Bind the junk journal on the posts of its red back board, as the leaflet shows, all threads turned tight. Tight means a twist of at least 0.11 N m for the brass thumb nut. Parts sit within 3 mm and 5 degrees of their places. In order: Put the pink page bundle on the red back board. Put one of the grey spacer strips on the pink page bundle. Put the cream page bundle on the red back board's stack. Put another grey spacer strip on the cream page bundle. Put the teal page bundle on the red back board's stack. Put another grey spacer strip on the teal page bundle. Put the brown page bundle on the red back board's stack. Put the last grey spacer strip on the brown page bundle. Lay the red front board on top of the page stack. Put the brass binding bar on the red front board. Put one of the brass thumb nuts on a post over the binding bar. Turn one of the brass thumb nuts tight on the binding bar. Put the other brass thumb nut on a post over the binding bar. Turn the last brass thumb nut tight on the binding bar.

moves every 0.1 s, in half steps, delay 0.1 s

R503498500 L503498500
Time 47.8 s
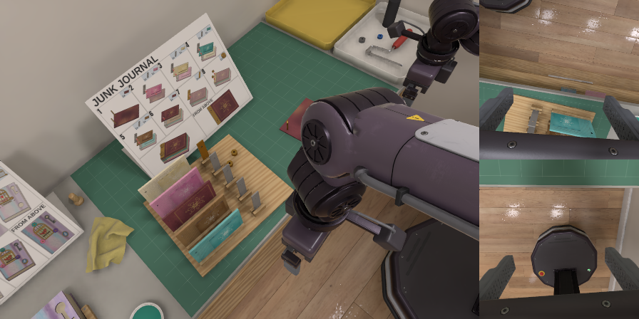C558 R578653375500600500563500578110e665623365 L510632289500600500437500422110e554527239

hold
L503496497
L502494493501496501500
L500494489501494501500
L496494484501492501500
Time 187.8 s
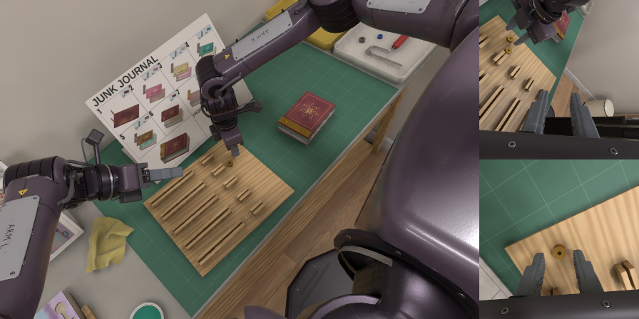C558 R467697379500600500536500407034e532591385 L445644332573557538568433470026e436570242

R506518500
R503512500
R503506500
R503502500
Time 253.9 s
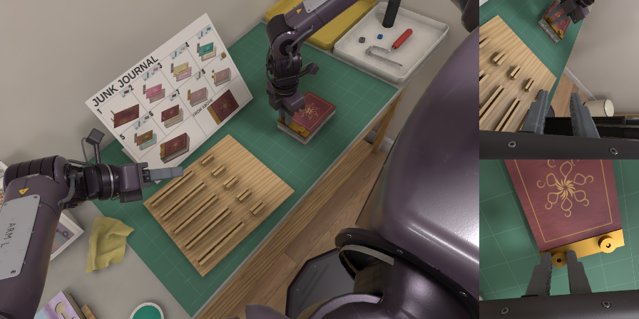C558 R507693399500600500546500411018e568580406 L446644333573557538568433470026e436569242

R501500499500600500500
R501500499500602500500
R501500499500602500500
R501500499500602500500
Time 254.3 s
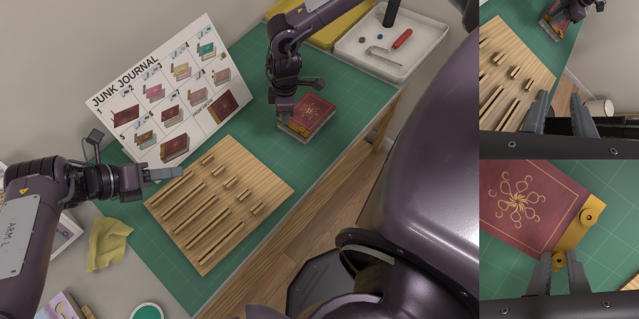C558 R507693399500600499470499404018e570584406 L445644333573557538568433470026e436569242

R501500499500602500500
R501500499500602500500
R501500499500602500500e501512499
R501500499500602500500
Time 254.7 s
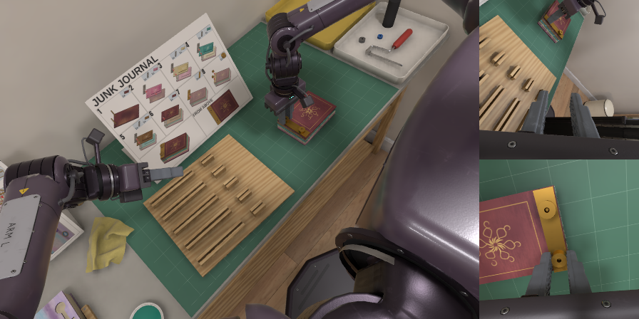C558 R507693399500600500412500453018e572588405 L446644333573557538568433470026e436570242

R501498499500602500500
R501498499500602500500
R501498499499602499500
R501498499499602499500
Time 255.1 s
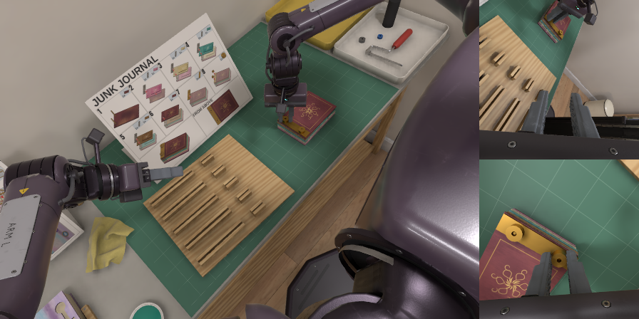C558 R507693399500600500404500529018e574592405 L446644333573557538568433470026e436570242

R501498499500602500500
R501498499500602500500e499514496
R501498499500602500500
R501498499500604500500
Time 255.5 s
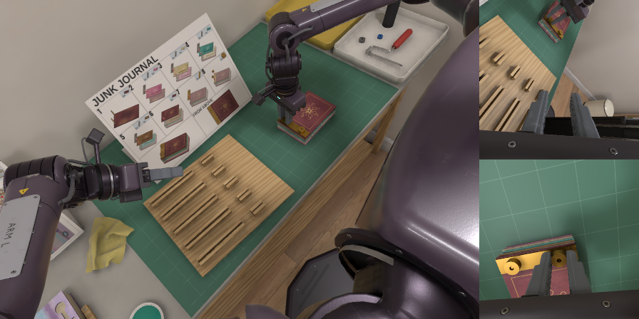C558 R507693399500600500453500588018e576596404 L445644333573557538568433470026e436570242

R501498499500604500500
R501498499500602500500
R503498497500602500500e496510496
R503498497500602500500
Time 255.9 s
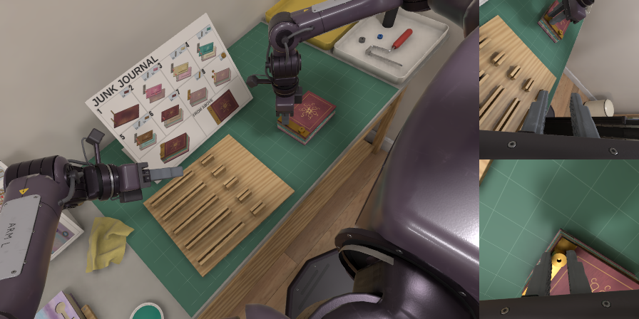C558 R507693399500600500530500595018e577599403 L445644333573557538568433470026e436569242

R501498499500602500500
R501498499499594499510
R501498499500558500500
R501498499500520500500
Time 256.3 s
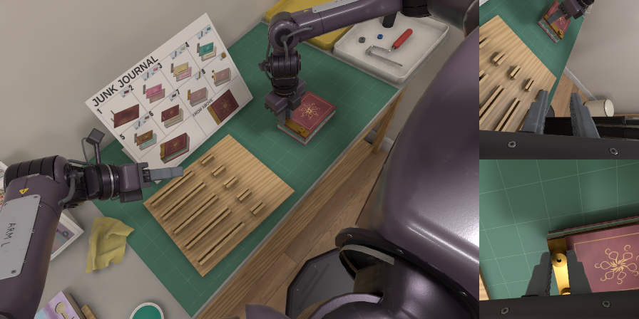C558 R507693399500600500581500559021e577602402 L446644333573557538568433470026e436569242

hold
hold
hold
R501498499500456500500
R501498499500412500500
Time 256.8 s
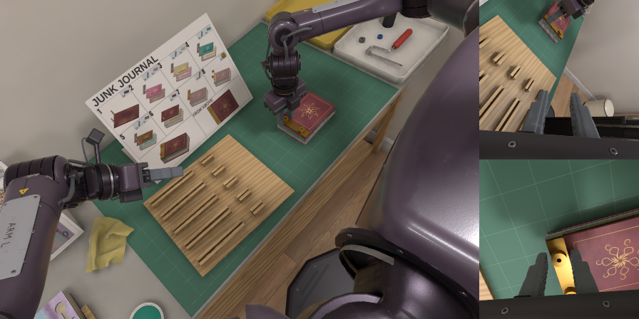C558 R507693399500600499579500561028e577602402 L445644333573557538568433470026e436569242

R501500499500400500500e490482507
R501500499501398501500
R503498500500398500500
R503498500500398500500
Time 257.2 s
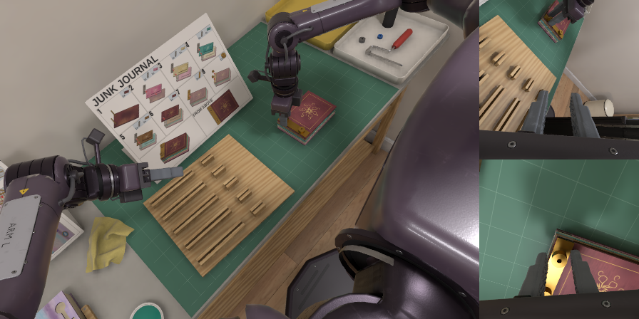C558 R507693399500600500514500599028e576598403 L445644333573557538568433470026e436570242

R501498499499398501500
R503498497500398500500e487482504
R501498499501398501500
R501498499500398500500
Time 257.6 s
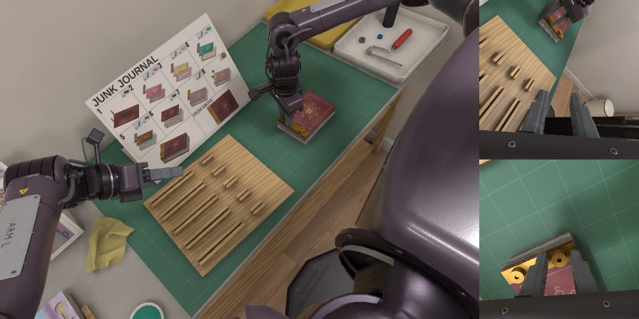C558 R507693399500600500440500580028e575594404 L446644333573557538568433470026e436570242

R501500499500398500500
R500498500499398501500
R503498497500398500500e486482502
R501498499501398501500
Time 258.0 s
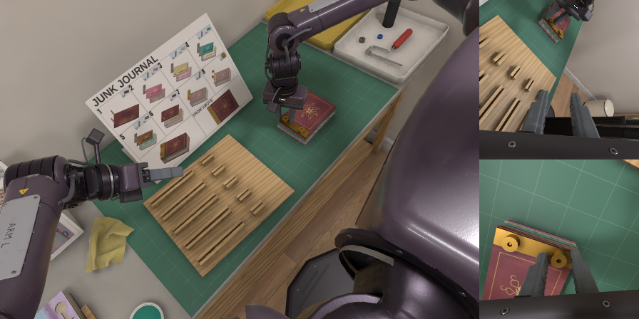C558 R507693399500600499401500514028e573591405 L445644333573557538568433470026e436570242

R501498499501398501500
R501498499500398500500
R501498499500398500500
R501500499500398500500e484480501
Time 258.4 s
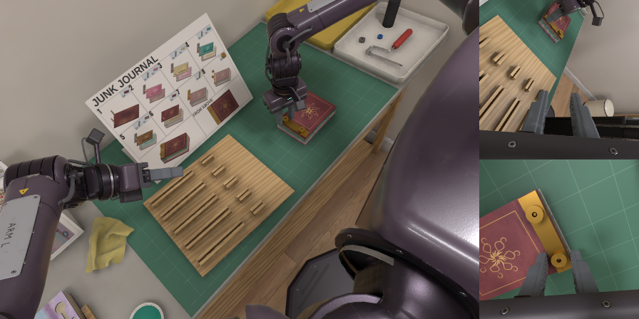C558 R507693399500600500420500440028e572588405 L446644333573557538568433470026e436570242

R500498500499398501500
R503498500499398501500
R503498500500398500500
R501498499500398500500e479480498
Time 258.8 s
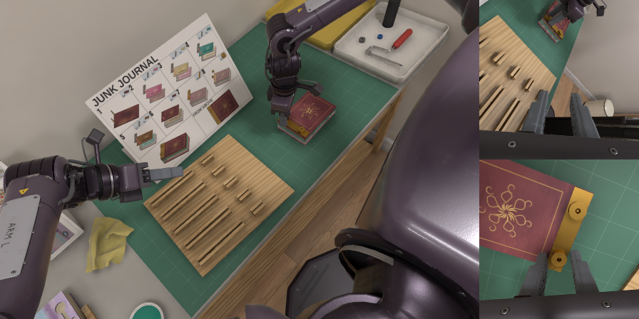C558 R507693399500600499486499401028e569583406 L445644333573557538568433470026e436570242

R501498499501398501500
R501498499501404501500
R503500497500440500500
R501498499
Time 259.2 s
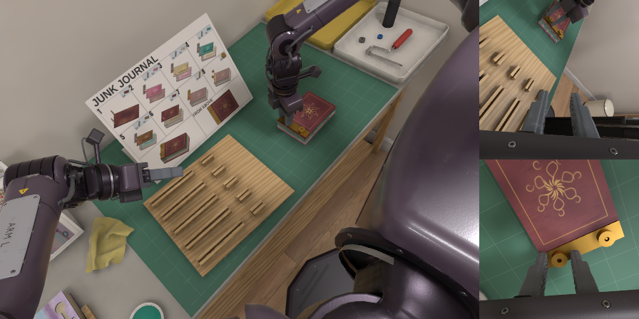C558 R507693399500600500555500416028e567579406 L445644333573557538568433470026e436569242

hold
R503498500500500500472
hold
hold
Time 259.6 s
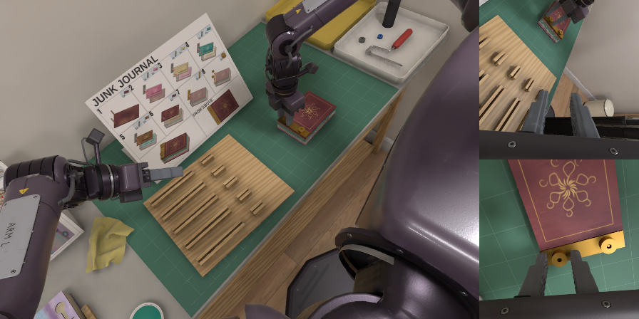C558 R507693399500600500558500419028e567579406 L446644333573557538568433470026e436569242

hold
hold
hold
R501498499500508500500
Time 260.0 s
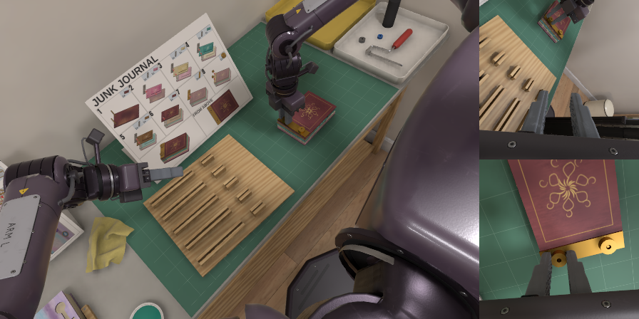C558 R507693399500600500558500419018e567579406 L445644333573557538568433470026e436569242

R501500499500544500500
R501500499500582500500
R501500499500600500500e501518499
R501500499500602500500
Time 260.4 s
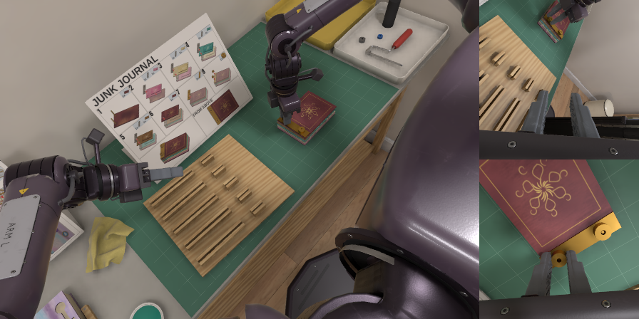C558 R507693399500600500509500400018e569582406 L446644333573557538568433470026e436569242

R501500499500602500500
R501500499500602500500
R501500499500602500500
R501500499500602500500
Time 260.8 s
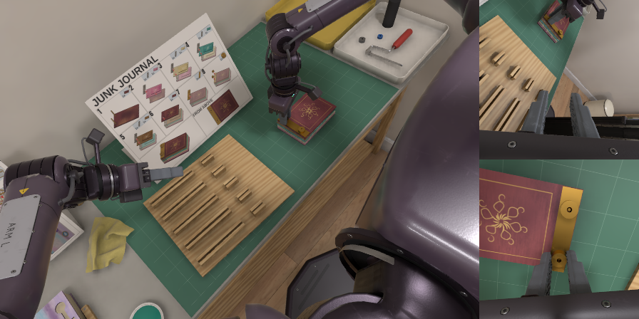C558 R507693399500600499436500423018e571587406 L446644333573557538568433470026e436569242

R501500499500604500500
R501500499500602500500e500516497
R501500499500602500500
R501500499500602500500
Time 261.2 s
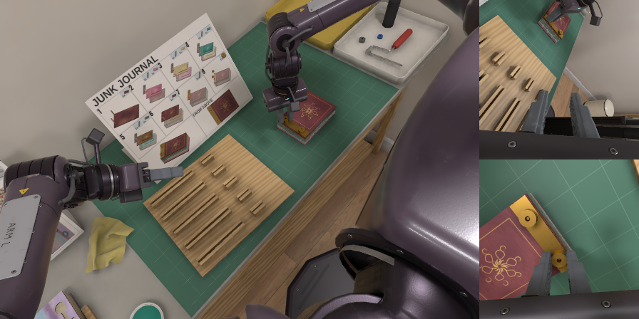C558 R507693399500600500400500491018e573591405 L446644333573557538568433470026e436570242

R501500499500602500500
R501500499500602500500
R501500499500602500500e497510497
R501500499500602500500
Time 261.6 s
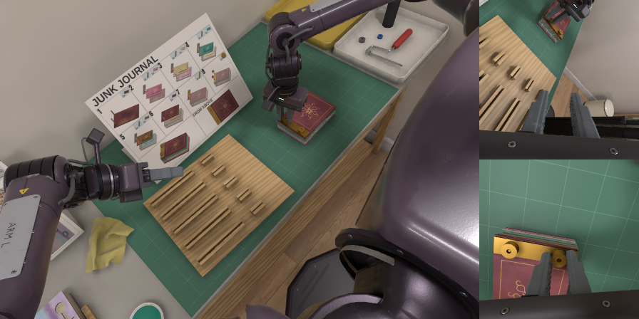C558 R507693399500600500423500564018e575594404 L446644333573557538568433470026e436570242

R501500499499602499500
R501500499499602499500
R501500499500602500500
R501500499500604500500
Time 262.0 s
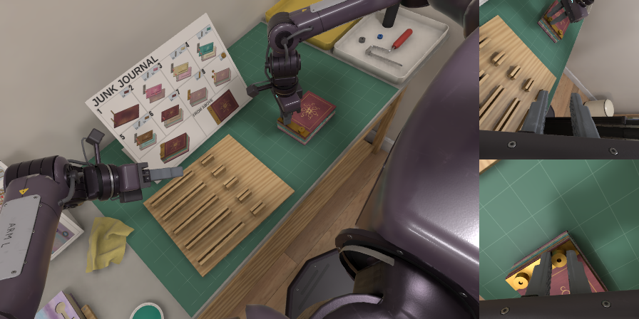C558 R507693399500600500490500600018e576598403 L445644333573557538568433470026e436570242

R501500499500604500500
R501500499500602500500e499512496
R501500499500602500500
R501500499500594500510
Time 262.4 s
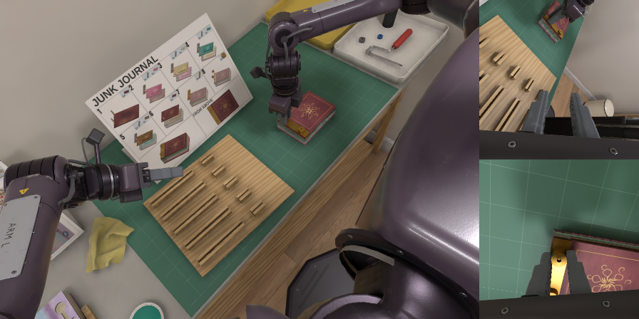C558 R507693399500600500564500577018e577601402 L446644333573557538568433470026e436570242

R501500499500558500509
R501500499500520500500
hold
R501498499500500500500
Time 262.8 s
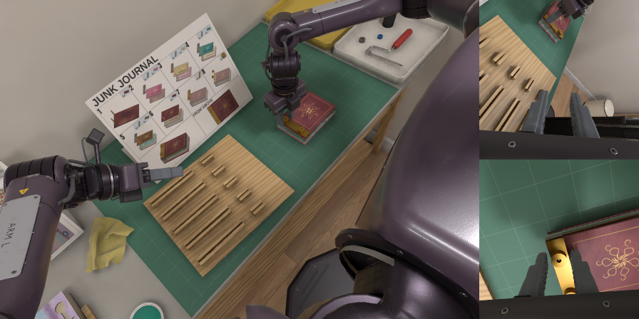C558 R507693399500600500582500558027e577602402 L445644333573557538568433470026e436570242

R501498499
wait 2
R501498499500456500500
R501498499500412500500
R501498499500398500500e489482505
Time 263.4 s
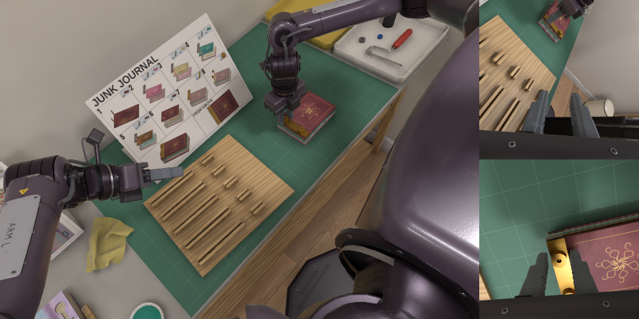C558 R507693399500600500566500575027e577601402 L446644333573557538568433470026e436570242

R501498499501398501500
R501498499500398503500
R503500500500398500500
R503500500500398500500
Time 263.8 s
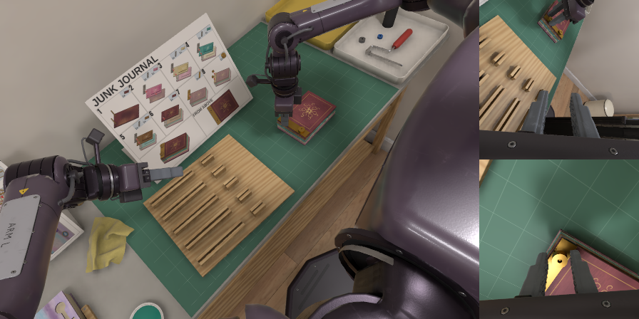C558 R507693399500600500494500600027e576598403 L445644333573557538568433470026e436570242

R501498499500398500500e487484504
R501498499500398500500
R501498499500398500500
R501498499501398501500
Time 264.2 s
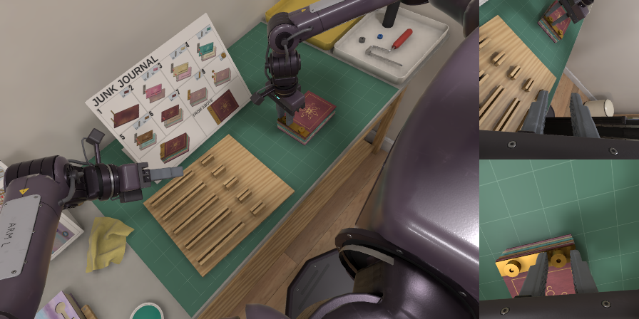C558 R507693399500600499425501566027e574594404 L445644333573557538568433470026e436570242

R501498499501398501500e487480504
R501498499500398500500
R501498499500398500500
R501498499500398500500
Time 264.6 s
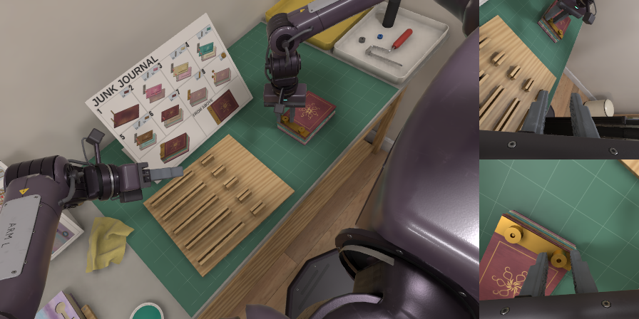C558 R507693399500600500400500494027e573590405 L446644333573557538568433470026e436570242

R501500499500398500500
R501498499499398501500e484482501
R503498497499396501500
R501498499501398501500
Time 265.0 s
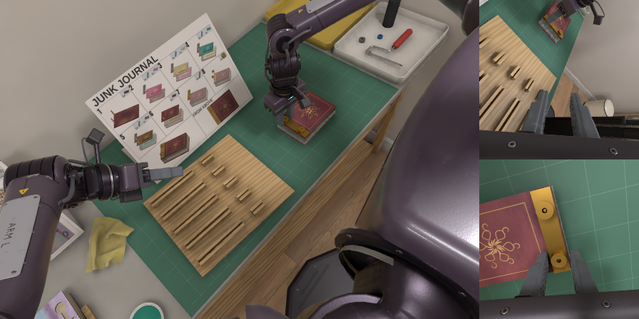C558 R507693399500600499433500425027e571586406 L445644333573557538568433470026e436570242

R503500500501398501500
R503498500500398500500e480480499
R501498499500398500500
R500498497500398500500
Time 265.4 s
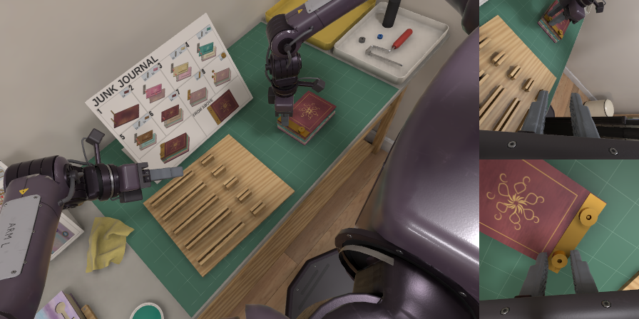C558 R507693399500600500506500400027e568582406 L446644333573557538568433470026e436570242

R501498499500404500500
R503498500500442500500
R501498499499480501500
hold
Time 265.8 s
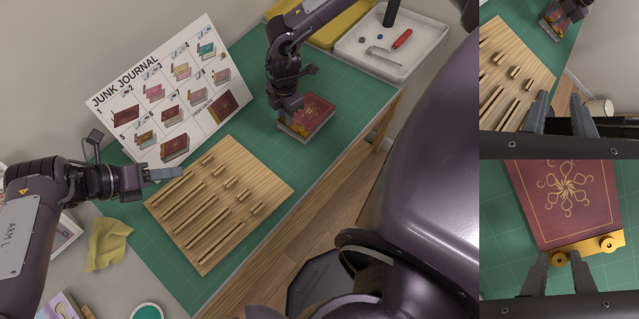C558 R507693399500600500558500418027e567580406 L445644333573557538568433470026e436570242

R503498500500502500473
hold
hold
hold
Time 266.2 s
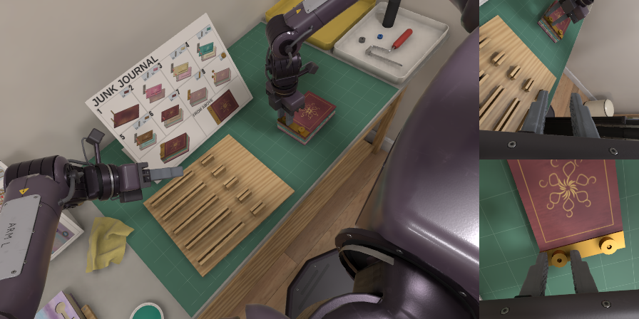C558 R507693399500600499558500418023e567580406 L445644333573557538568433470026e436570242

hold
hold
R501500499500506500500
R501500499500542500500
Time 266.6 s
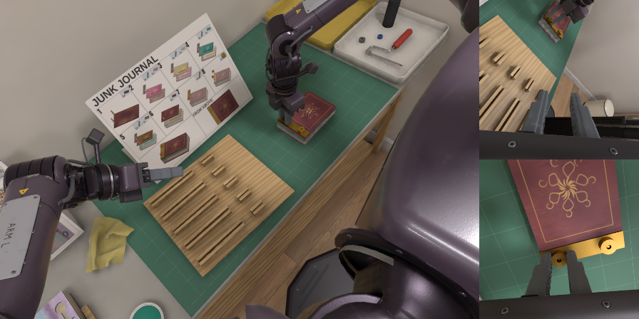C558 R507693399500600499557499418018e567580406 L445644333573557538568433470026e436570242

R501500499500582500500e499514499
R501500499500600500500
R501500499500602500500
R501500499500602500500
